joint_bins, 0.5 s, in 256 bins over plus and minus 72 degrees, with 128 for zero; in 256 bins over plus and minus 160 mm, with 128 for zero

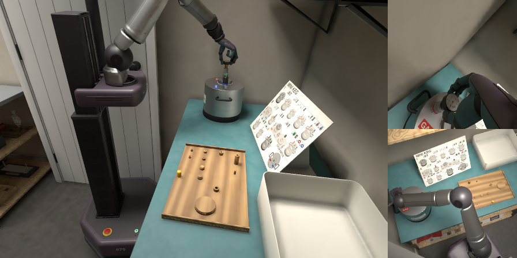R joints -1 38 44 90 111 -45 -107, 586 274 1066, 0 1 -100, 100 5 0, 32, tips 15 23 124, 24 70 125, 5 70 125, -10 43 56, -22 42 51. Torso joints 735. Base. Camera 290 -996 1394, 9 85 -51, 100 -8 4

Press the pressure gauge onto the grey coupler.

127 130 127 128 126 129 130 45 128 128 128 128 128 128 128 128 128 128 128 128 128 128 128 128 128 128 128
